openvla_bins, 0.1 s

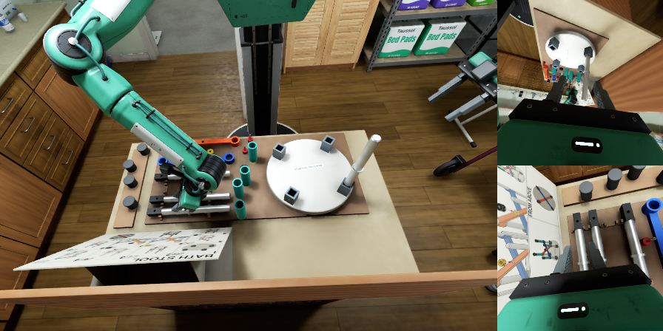R -221 113 744, -59 46 67, -3 -84 55, 35. L 484 -146 602, -59 55 59, 22 81 -54, 56. Base. Camera 766, -5 -54 -84

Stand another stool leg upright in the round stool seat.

127 132 132 128 127 128 82 128 128 128 128 128 128 130 128 128 128
